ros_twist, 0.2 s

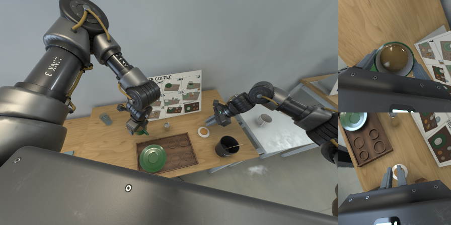R 492 -141 998, -10 50 -86, 98 19 -1, 13. L 376 234 1038, 12 30 -95, 93 -36 0, 89. Base. Head 11 54. Camera 122 14 1566, 57 12 -81, 20 -98 0

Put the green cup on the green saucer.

right_twist: {linear: {x: 0.001, y: -0.001, z: -0.002}, angular: {x: 0.00, y: 0.00, z: 0.00}}
right_gripper: {position: 0.013}
left_twist: {linear: {x: -0.128, y: -0.107, z: -0.089}, angular: {x: 0.01, y: -0.01, z: 0.98}}
left_gripper: {position: 0.078}
cmd_vel: {linear: {x: 0.000, y: 0.000}, angular: {z: 0.00}}
head: {pan: 0.00, tilt: 0.00}
